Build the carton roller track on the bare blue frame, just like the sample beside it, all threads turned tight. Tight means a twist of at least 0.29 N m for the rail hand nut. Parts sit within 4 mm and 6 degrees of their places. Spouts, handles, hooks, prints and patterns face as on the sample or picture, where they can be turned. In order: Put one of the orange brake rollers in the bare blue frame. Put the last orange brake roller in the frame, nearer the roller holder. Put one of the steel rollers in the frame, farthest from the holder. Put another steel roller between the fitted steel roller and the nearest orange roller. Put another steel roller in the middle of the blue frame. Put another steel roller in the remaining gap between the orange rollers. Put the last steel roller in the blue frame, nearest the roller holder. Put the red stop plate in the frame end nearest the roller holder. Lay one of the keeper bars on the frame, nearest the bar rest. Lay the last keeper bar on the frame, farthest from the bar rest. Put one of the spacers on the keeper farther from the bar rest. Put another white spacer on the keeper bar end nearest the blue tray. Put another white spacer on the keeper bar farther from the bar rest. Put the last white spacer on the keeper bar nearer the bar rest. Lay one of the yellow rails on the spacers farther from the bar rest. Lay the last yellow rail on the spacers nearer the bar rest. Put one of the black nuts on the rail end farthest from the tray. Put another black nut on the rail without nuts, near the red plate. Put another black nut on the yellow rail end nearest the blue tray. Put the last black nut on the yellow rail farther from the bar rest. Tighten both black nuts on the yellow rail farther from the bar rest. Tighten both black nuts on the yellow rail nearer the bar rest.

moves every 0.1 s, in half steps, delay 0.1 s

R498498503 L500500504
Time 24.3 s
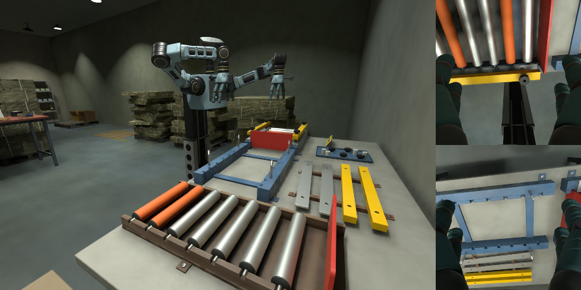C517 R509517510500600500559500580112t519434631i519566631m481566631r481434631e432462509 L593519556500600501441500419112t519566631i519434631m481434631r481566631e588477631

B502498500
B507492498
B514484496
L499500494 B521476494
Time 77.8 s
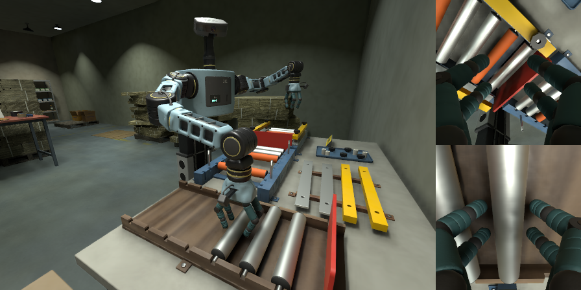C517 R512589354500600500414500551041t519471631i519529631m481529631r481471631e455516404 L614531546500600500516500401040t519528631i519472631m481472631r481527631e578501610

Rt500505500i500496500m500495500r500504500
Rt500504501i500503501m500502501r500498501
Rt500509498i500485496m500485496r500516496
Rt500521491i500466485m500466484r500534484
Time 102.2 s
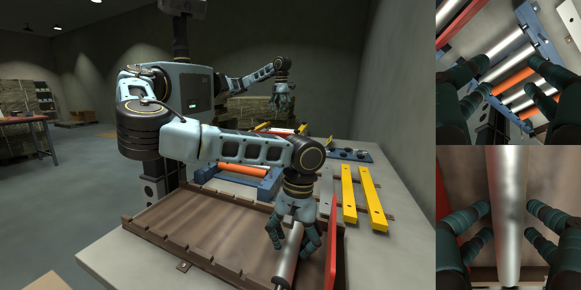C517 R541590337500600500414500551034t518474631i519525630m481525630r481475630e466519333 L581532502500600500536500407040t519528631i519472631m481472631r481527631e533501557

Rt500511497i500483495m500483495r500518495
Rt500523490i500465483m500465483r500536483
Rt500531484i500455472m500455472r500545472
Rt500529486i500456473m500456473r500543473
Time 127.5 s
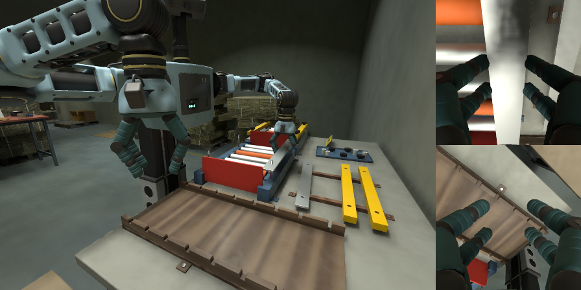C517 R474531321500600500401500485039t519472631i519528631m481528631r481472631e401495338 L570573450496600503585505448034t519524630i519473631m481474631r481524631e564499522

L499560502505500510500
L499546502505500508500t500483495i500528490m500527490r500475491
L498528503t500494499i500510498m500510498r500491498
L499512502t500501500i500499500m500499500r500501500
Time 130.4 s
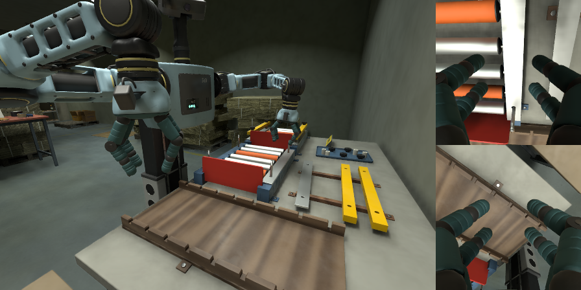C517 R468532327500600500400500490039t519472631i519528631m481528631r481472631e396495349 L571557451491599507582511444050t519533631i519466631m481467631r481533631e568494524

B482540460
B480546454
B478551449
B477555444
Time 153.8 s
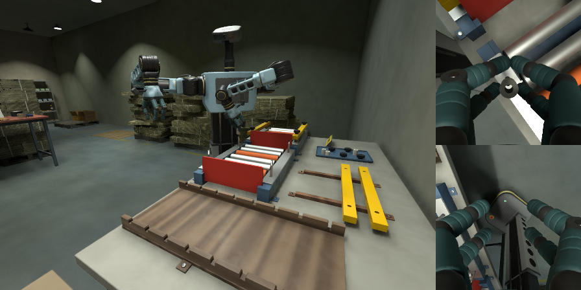C517 R430531464500600500423500564039t519472631i519528631m481528631r481472631e395495529 L532557519546587520540500408000t519509628i519495627m481485630r481517630e578487492

L500502504
L503504507
L503508507
L504510505501500498500
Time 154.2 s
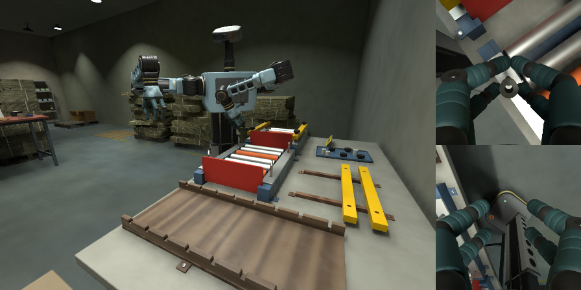C517 R430531464500600500423500564039t519472631i519528631m481528631r481472631e395495529 L532558519545587520540500408000t519509628i519495627m481485630r481517630e578487492

L502512504
L501514503
L501514503
L502512504
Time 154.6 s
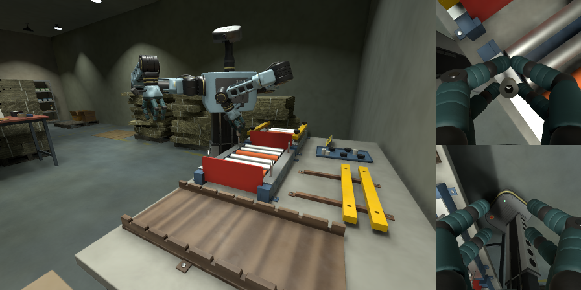C517 R430531464500600500423500564039t519472631i519528631m481528631r481472631e395495529 L532560519546586521540500408000t519509628i519495627m481485630r481517630e577488491

L502508504
hold
hold
hold
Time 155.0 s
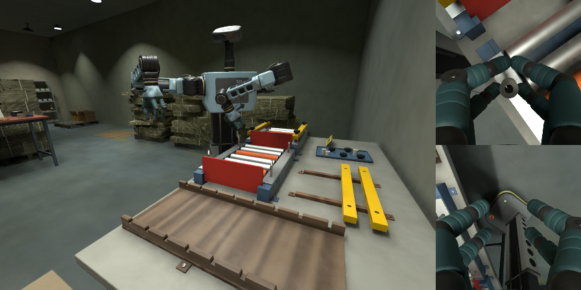C517 R430531464500600500423500564039t519472631i519528631m481528631r481472631e395495529 L532561519546586521540500408000t519509628i519495627m481485630r481517630e577489491

hold
hold
L503500502
hold
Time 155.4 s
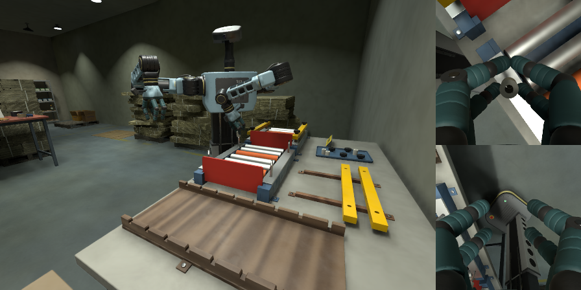C517 R430531464500600500423500564039t519472631i519528631m481528631r481472631e395495529 L532561519546586521540500408000t519509628i519495627m481485630r481517630e577489491

hold
L502498504
hold
hold
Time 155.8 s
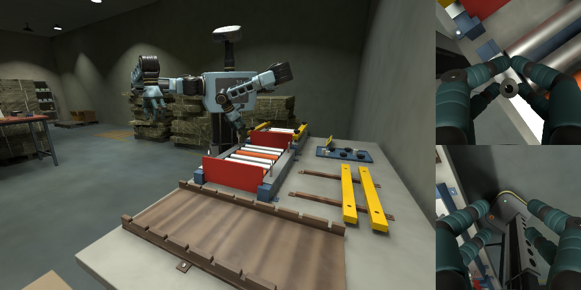C517 R430531464500600500423500564039t519472631i519528631m481528631r481472631e395495529 L532561519546586521540500408000t519509628i519495627m481485630r481517630e577489491

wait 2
L502518504
L502538504
L501558503
L501566503
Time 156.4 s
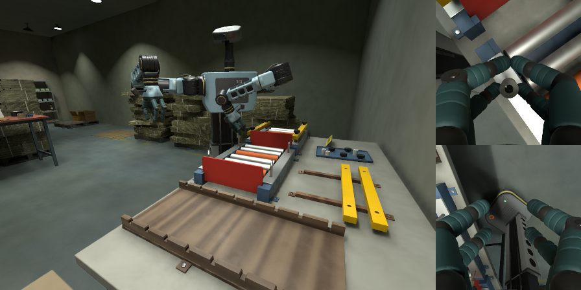C517 R430531464500600500423500564039t519472631i519528631m481528631r481472631e395495529 L532565519546586521540500408000t519509628i519495627m481485630r481517630e576491491

L501558503
L502544504m500511496
L502526504t500505501i500495501m500505498r500494498
L502514504t500514502i500484503m500494500r500505500
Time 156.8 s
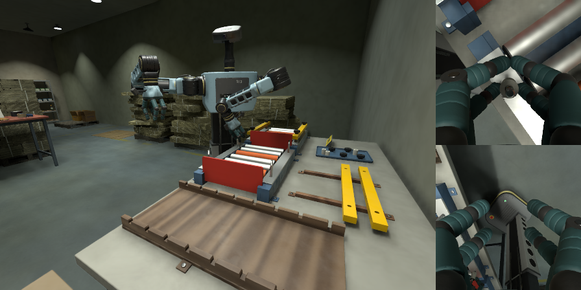C517 R430531464500600500423500564039t519472631i519528631m481528631r481472631e395495529 L532573519547586521540500408000t519509628i519495627m481485630r481517630e574494491

Lt500519503i500477504m500486501r500512501
Lt500516502i500480503m500485501r500513501
Lm500489501
L502500501m500495500r500504500
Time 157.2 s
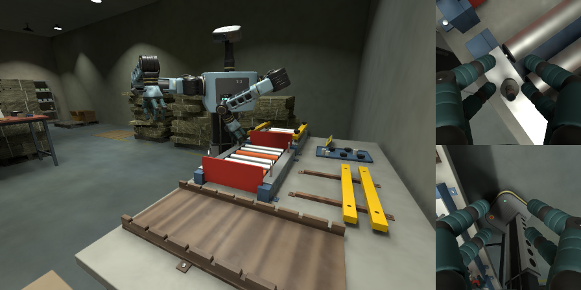C517 R430531464500600500423500564039t519472631i519528631m481528631r481472631e395495529 L532575519546586520540500408038t519528631i519474631m481473631r481528631e574495491

Lt500501500
hold
hold
L501482503
L503462502t500495500i500504500m500505500r500495500
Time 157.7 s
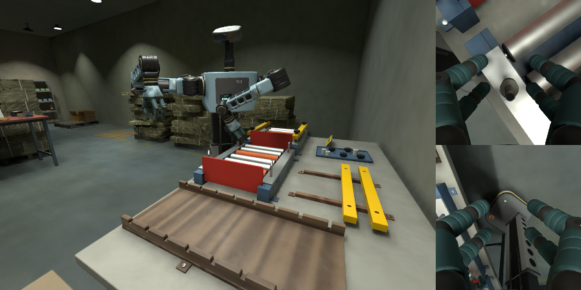C517 R430531464500600500423500564039t519472631i519528631m481528631r481472631e395495529 L532575519546586521540500408044t519530631i519470631m481470631r481530631e574495491

L515430502t500496499i500506499m500505499r500494499
L533410499497498501500t500496500i500504500m500504500r500496500
L568410497500496500500t500497499i500505499m500505499r500495499
L600424493500496500500t500501500i500500501m500500501r500500501
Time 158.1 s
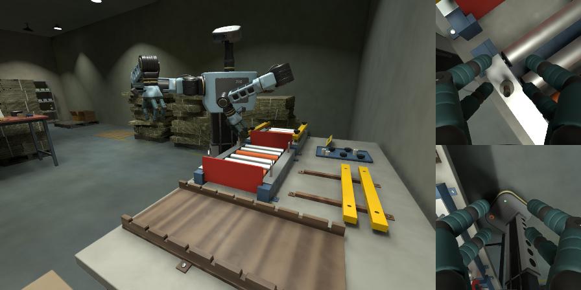C517 R430531464500600500423500564039t519472631i519528631m481528631r481472631e395495529 L535564519546587520541500409035t519526631i519475631m481474631r481525631e578490491

L626446490501494498500t500500501m500500501r500501500
L640464490501494498500i500499500m500499500
L645480490499494497500
L646490491499494497500
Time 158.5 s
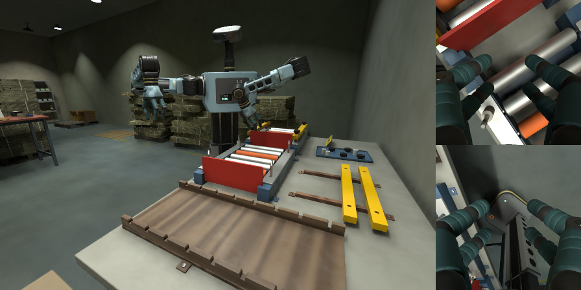C517 R430531464500600500423500564039t519472631i519528631m481528631r481472631e395495529 L555555517544587522544500410034t519525632i519475631m481475631r481526631e599482496

L645494490499494497500t500500499
L645498490501494498500
L646498491501494498500
L646500491499494497500
